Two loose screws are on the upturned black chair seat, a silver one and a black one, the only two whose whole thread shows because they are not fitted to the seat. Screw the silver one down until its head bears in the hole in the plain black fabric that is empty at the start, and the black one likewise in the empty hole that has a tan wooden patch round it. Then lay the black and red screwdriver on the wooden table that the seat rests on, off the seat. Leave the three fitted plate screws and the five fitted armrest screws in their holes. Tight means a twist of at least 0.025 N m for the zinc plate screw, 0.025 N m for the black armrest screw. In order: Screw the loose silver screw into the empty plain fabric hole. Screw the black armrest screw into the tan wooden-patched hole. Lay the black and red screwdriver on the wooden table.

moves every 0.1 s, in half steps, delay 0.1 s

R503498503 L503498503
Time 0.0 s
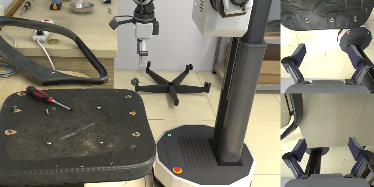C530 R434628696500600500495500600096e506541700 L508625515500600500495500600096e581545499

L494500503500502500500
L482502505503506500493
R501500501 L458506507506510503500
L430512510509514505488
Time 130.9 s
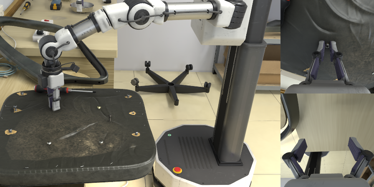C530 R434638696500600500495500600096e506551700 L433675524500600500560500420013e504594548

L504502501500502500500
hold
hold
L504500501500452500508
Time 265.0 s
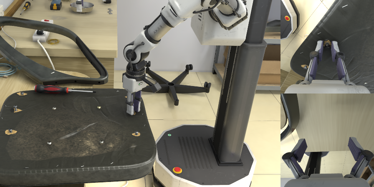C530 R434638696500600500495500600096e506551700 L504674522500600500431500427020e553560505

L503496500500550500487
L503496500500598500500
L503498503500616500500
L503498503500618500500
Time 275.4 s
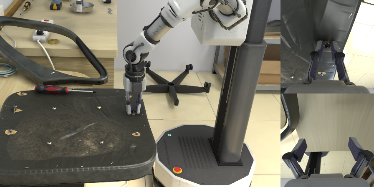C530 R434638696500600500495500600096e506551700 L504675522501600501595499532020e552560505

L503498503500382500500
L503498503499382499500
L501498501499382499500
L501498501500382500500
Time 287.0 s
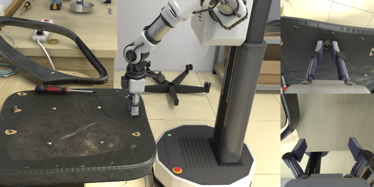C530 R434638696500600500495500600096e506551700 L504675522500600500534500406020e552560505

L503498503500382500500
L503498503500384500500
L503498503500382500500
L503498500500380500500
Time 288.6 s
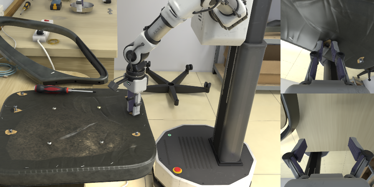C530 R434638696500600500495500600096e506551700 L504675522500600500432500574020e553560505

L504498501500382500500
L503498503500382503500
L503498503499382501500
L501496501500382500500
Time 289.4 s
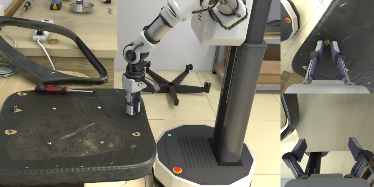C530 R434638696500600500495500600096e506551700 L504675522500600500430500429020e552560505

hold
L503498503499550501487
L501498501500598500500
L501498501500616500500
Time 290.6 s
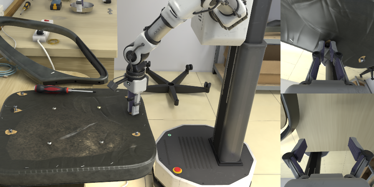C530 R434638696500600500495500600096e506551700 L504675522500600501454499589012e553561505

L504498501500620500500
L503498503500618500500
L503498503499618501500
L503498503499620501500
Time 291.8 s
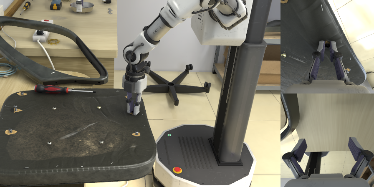C530 R434638696500600500495500600096e506551700 L504675522501600500582500442012e552560506

L504498501499618501500
L504498501500618500500
L503498500500610500500
L503498503500568500500
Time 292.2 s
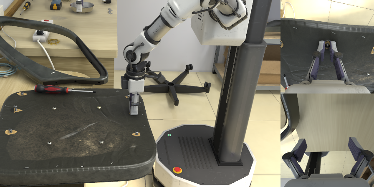C530 R434638696500600500495500600096e506551700 L504675522500600500507500400012e552560505

L503498503500526500500
hold
hold
L504498501500450500510
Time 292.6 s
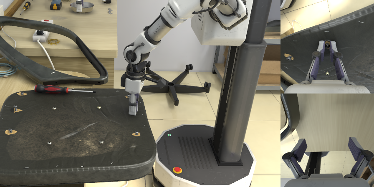C530 R434638696500600500495500600096e506551700 L504675522500600500476500403012e553560505

L504498501500400500508
L503498503500382500500
L501496501500382500500
L501496501500384500500
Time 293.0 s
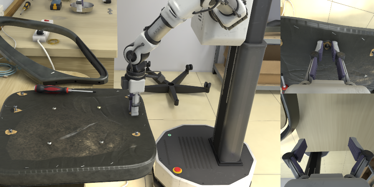C530 R434638696500600500495500600096e506551700 L504675522500600500534500406020e552560505

L501498501500382500500
L503498503500380500500
L503496503500382500500
L504496501500384500500
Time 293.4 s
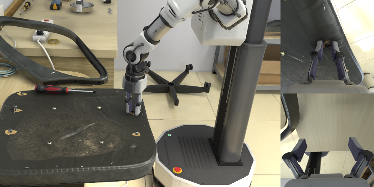C530 R434638696500600500495500600096e506551700 L504675522500600500594500467020e552560505

L503498500500382500500
L503498503500382500500
L503498503500382500500
L503498503500382500500
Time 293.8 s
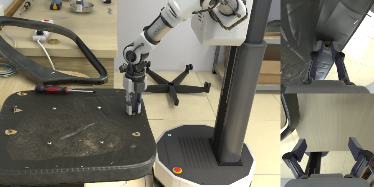C530 R434638696500600500495500600096e506551700 L504675522500600500585500552020e552560505

L501498501500382500500
L503496500500382500500
L504496501500382500500
L503498503500382500500
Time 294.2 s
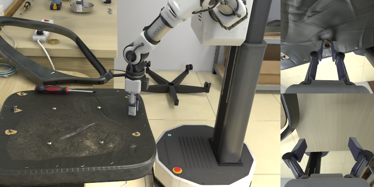C530 R434638696500600500495500600096e506551700 L504675522500600500514500599020e553560505

L503498503500382500500
L501498501500380500500
L501498501501382501500
L504498501500384500500
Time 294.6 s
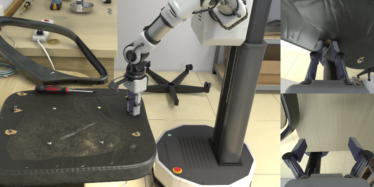C530 R434638696500600500495500600096e506551700 L504675522500600500432500573020e552560505

L504496501500382500500
L503496503499382501500
L501498501499382501500
L501498501500384500500
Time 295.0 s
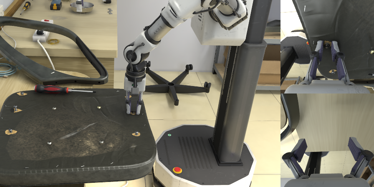C530 R434638696500600500495500600096e506551700 L504675522500600500400500493020e553560505

L501498501501392501500
L504498501500430500500
hold
L503496503500496500500
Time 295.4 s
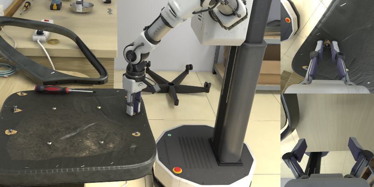C530 R434638696500600500495500600096e506551700 L504675522500600500430500429020e553560505

hold
L501498501499508501488
L503498500499550501500
L504498501500594500500
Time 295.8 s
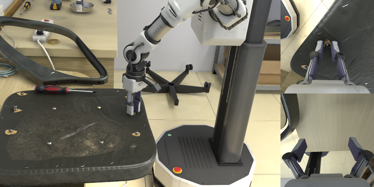C530 R434638696500600500495500600096e506551700 L504675522500600500430499429019e553560505

L503498503500616500500
L503498503500618500500
L503498503500618500500
L503498503499618499500
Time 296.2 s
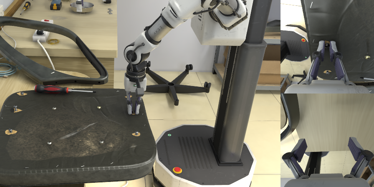C530 R434638696500600500495500600096e506551700 L504675522499600500400499499012e553561505

L503498503499618499500
L503498503500618500500
L503496503500618500500
L503496503500616500500
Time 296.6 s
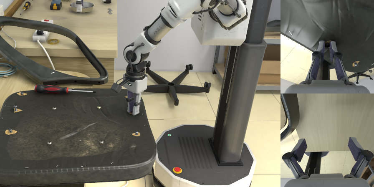C530 R434638696500600500495500600096e506551700 L504675522500600500437499577012e553561505

L503496503500618500500
L503496503500618500500
L503496503500618500500
L503496503500618500500
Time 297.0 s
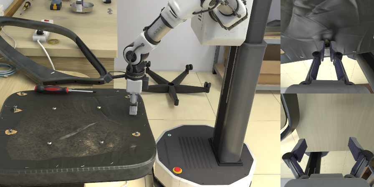C530 R434638696500600500495500600096e506551700 L504675522500600501519499598012e553560505

L503496503499616501500
L503496503499618501500
L503496503500618500500
L503496503500616500500
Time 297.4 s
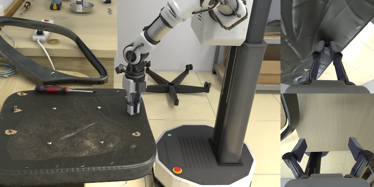C530 R434638696500600500495500600096e506551700 L504675522500600500588500547012e552560505

L503496503500618500500
L503496503500618500500
L503496503499618501500
L504496501499618501500
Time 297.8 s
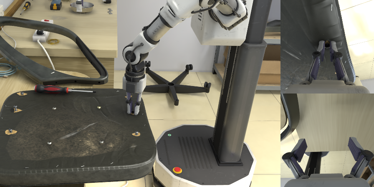C530 R434638696500600500495500600096e506551700 L504675522501600500592499462012e552560506

L504496501500618500500
L503496503500618500500
L503496503500618500500
L503496503500610500500
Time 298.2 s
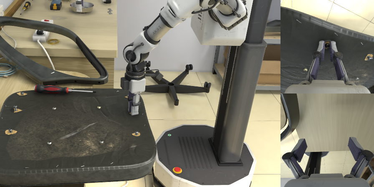C530 R433638696500600500495500600096e506551700 L504675522500600499529499404012e552560505

L503496503500568500500
L504496501500524500500
hold
hold
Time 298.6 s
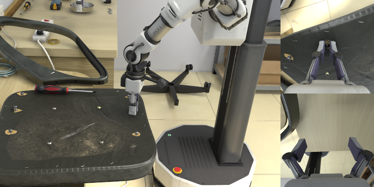C530 R434638696500600500495500600096e506551700 L504675522500600500476499403012e552560505

L503496503500450500510
L503496503500402500508
L503496503500384500500
L501498501500382500500
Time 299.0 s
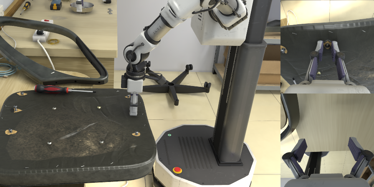C530 R434638696500600500495500600096e506551700 L504675522500600500512500401021e552560505

L501498501500382500500
L503498500500382500500
L504498501500382500500
L503496503500382500500
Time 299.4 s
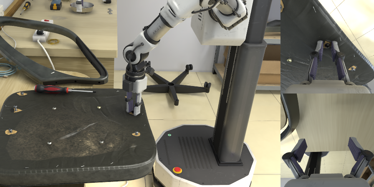C530 R434638696500600500495500600096e506551700 L504675522500600500584500446020e552560505

L503496503500382500500
L503498503500382500500
L503498503500382500500
L503498500500382500500
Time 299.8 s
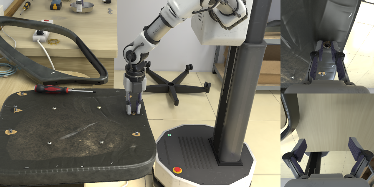C530 R434638696500600500495500600096e506551700 L504675522500600500595500531020e552560505

L503498500500382500500
L503498503500382500500
L503496503500384500500
L503496503500382500500
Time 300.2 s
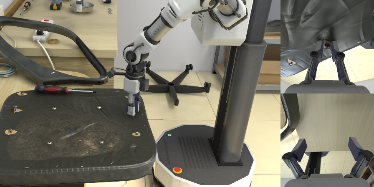C530 R434638696500600500495500600096e506551700 L504675522500600500536499593020e552560505

L503498503500380500500
L503498500500380500500
L503498500500382500500
L503496503501384501500
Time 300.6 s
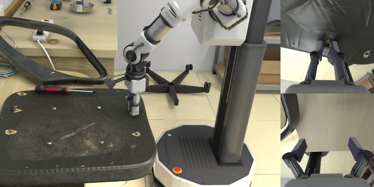C530 R434638696500600500495500600096e506551700 L504675522500600500450500587020e552560505

L503496503500384500500
L501498501500382500500
L501498501500382500500
L504498501499382501500
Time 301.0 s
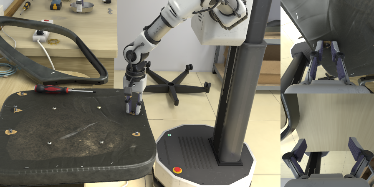C530 R434638696500600500495500600096e506551700 L504675522500600500401500517020e552560505

L504498501499384501500
L503498503500390500500
L501496501500430500500
L501496501500474500500
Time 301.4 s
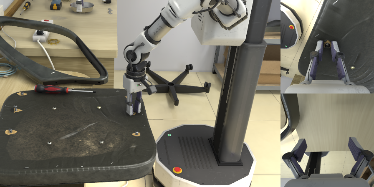C530 R434638696500600500495500600096e506551700 L504675522500600500423500437020e552560505

hold
hold
L504498501499550501488
L503500503499598501500
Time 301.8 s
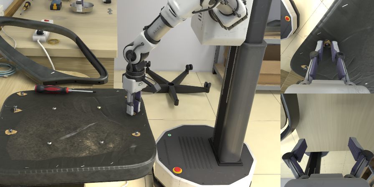C530 R434638696500600500495500600096e506551700 L504675522500600500431500428020e552560505

L501500501500616500500
L503498503500618500500
L503498503500618500500
L503498503500616500500
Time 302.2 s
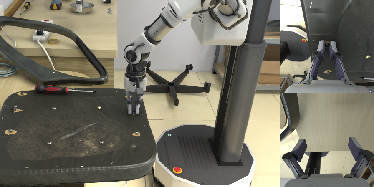C530 R434638696500600500495500600096e506551700 L504675522499600500400499500012e553561505

L503498503500618500500
L503498503500618500500
L503498503499618499500
L503498503499620499500
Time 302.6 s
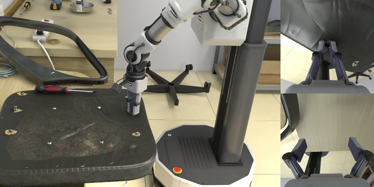C530 R434638696500600500495500600096e506551700 L504675522499600501436499577012e553561505

L503498503500618500500
L503498503500618500500
L503498503500618500500
L503498503500618500500
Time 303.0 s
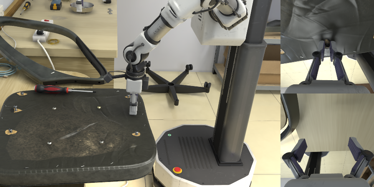C530 R434638696500600500495500600096e506551700 L504675522500600501519499598012e552560505

L503498503500618500500
L503498503500618500500
L503498503500618500500
L503498503500618500500
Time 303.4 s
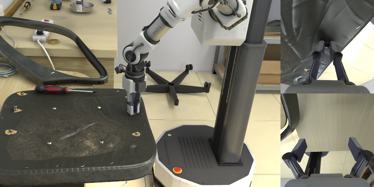C530 R434638696500600500495500600096e506551700 L504675522501600500588499547012e552560506

L503498503500618500500
L503498503500618500500
L503498503500616500500
L503498503500616500500
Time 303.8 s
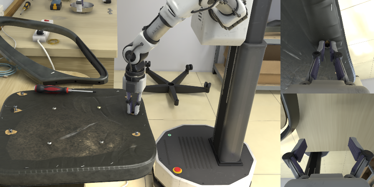C530 R434638696500600500495500600096e506551700 L504675522501600500592499461012e551560506

L503498503501618501500
L503498503501618501500
L503498503500618500500
L503498503500610500500
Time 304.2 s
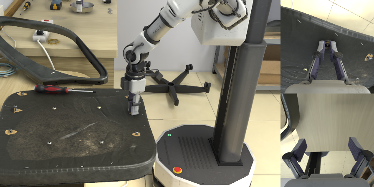C530 R434638696500600500495500600096e506551700 L504675522500600500529500404012e552560506

L503498503500570500500
hold
L503498503500504500500
hold
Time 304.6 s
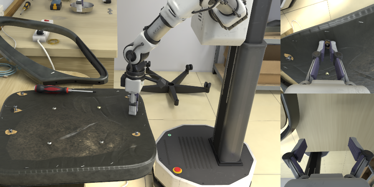C530 R434638696500600500495500600096e506551700 L504675522500600499477499403012e552560506

hold
L503498503500450500510
L503496503500400500508
L503496500500382500500
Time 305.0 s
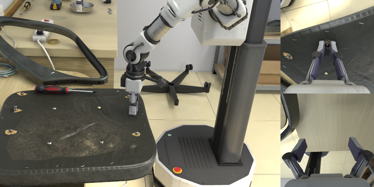C530 R434638696500600500495500600096e506551700 L504675522500600499490499401017e552560506

L503496500500382500500
L504498501500382500500
L503498503499380501500
L503496503499382501500
